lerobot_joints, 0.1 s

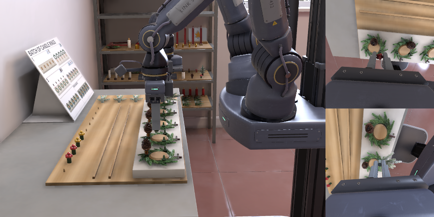R joints -49 38 -15 107 -10 48 116, 368 11 132, 0 -1 -100, -95 -30 1, 11. L joints 12 18 2 114 -28 48 9, 392 295 124, 0 0 -100, 0 -100 0, 19. Torso joints 451. Base. Camera 373 1280 459, 0 -96 -29, -100 0 -2
{"right_j1.pos": -48.7, "right_j2.pos": 38.3, "right_j3.pos": -15.1, "right_j4.pos": 107.2, "right_j5.pos": -9.6, "right_j6.pos": 48.3, "right_j7.pos": 115.7, "right_grip.pos": 10, "left_j1.pos": 11.9, "left_j2.pos": 18.0, "left_j3.pos": 2.5, "left_j4.pos": 114.2, "left_j5.pos": -28.5, "left_j6.pos": 47.8, "left_j7.pos": 9.5, "left_grip.pos": 18, "t1.pos": 450.8, "forward.pos": 0.0, "left.pos": 0.0, "turn_left.pos": 0.0}

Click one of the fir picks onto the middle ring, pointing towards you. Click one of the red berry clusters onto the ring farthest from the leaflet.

{"right_j1.pos": -52.9, "right_j2.pos": 44.9, "right_j3.pos": -15.1, "right_j4.pos": 99.3, "right_j5.pos": -5.8, "right_j6.pos": 50.4, "right_j7.pos": 129.8, "right_grip.pos": 7, "left_j1.pos": 12.3, "left_j2.pos": 18.8, "left_j3.pos": 1.4, "left_j4.pos": 118.0, "left_j5.pos": -30.3, "left_j6.pos": 43.3, "left_j7.pos": 11.0, "left_grip.pos": 9, "t1.pos": 451.2, "forward.pos": 0.0, "left.pos": 0.0, "turn_left.pos": 0.0}
